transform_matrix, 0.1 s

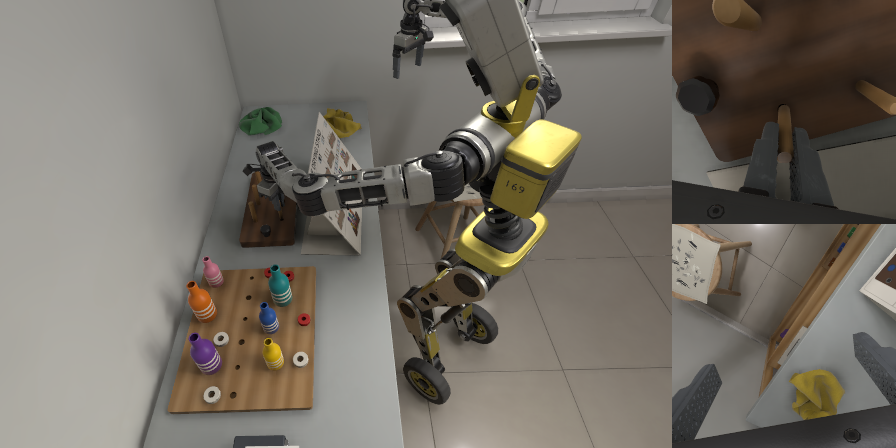R 498 -239 362, 0 0 -100, 0 100 0, 110. L 549 341 97, 1 0 -100, 26 -96 0, 11. Base. Camera -290 851 1003, 51 -46 -73, -71 -71 -5
right matrix: -1.000 0.000 0.000 0.498 0.000 1.000 0.000 -0.239 0.000 0.000 -1.000 0.362; gripper: 0.110
left matrix: 0.965 0.264 0.005 0.549 0.264 -0.965 -0.002 0.341 0.005 0.003 -1.000 0.097; gripper: 0.011
base: 0.000 0.000 0.000

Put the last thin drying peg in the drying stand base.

left matrix: 0.965 0.264 0.005 0.548 0.264 -0.965 -0.002 0.342 0.005 0.003 -1.000 0.090; gripper: 0.000
